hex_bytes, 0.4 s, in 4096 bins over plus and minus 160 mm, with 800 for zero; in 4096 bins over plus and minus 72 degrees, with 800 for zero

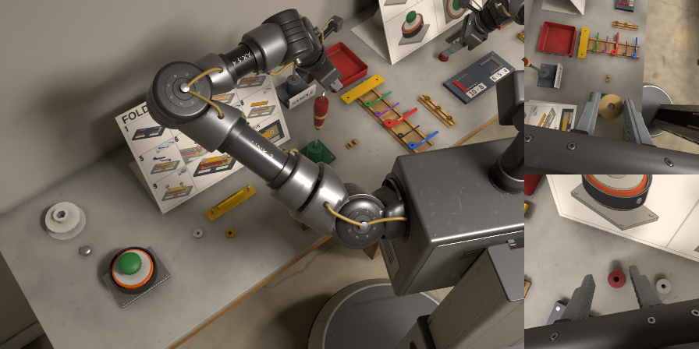R 577 1302 1238, -48 87 16, 33 1 95, 49. L 163 1007 853, 44 86 26, 51 0 -86, 32. Camera 1359, 0 86 51, 100 0 0

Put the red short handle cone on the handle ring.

8008008008008008008D9628753825800800800FF4
